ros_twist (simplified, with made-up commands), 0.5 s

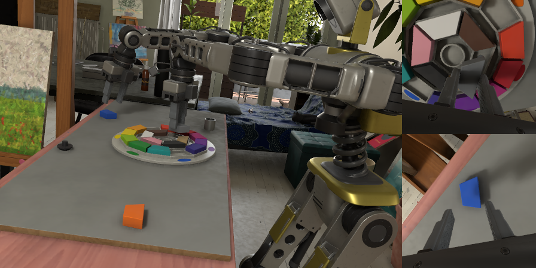R 639 -307 978, 21 -12 -97, -73 -68 -7, 48. L 449 -90 976, 0 0 -100, -62 -79 0, 28. Base. Camera 576 956 1266, -18 -94 -29, -98 15 12

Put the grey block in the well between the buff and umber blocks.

right_twist: {linear: {x: 0.019, y: -0.030, z: -0.016}, angular: {x: 0.00, y: -0.03, z: -0.11}}
right_gripper: {position: 0.048}
left_twist: {linear: {x: -0.002, y: -0.032, z: -0.016}, angular: {x: 0.00, y: -0.01, z: -0.09}}
left_gripper: {position: 0.026}
cmd_vel: {linear: {x: 0.000, y: 0.000}, angular: {z: 0.000}}
